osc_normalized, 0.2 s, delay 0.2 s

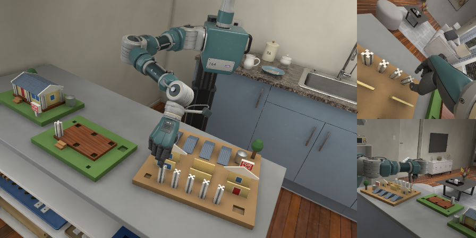R 687 -220 979, 0 -1 -100, 94 -34 0, 19, tips 15 23 124, 15 70 126, 7 43 74, -10 40 66, -22 39 59. Base. Camera 1323 -265 1538, -85 9 -53, 1 99 15

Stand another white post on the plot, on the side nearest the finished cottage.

[0.000, 0.003, -0.007, 0.000, 0.000, 0.000, 0.61, 0.000, 0.000, 0.000, 0.000, 0.000, 0.000, 0.000, 0.000, 0.000, 0.000, 0.000, 0.000, 0.000, 0.000, 0.000, 0.000, 0.000, 0.000]
